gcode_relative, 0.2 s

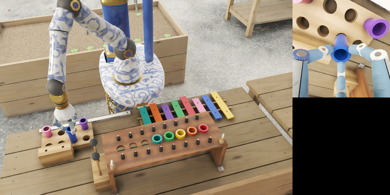R 288 -326 126, 0 0 -100, 12 99 0, 35, tips 0 -27 145, 22 12 145, -22 13 145. Base. Camera 1166 -155 1040, -72 17 -67, 25 97 -3

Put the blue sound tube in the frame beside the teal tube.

G91 G1 X1.3 Y1.5 Z36.5 A0.0 B0.0 C0.0 S20.4
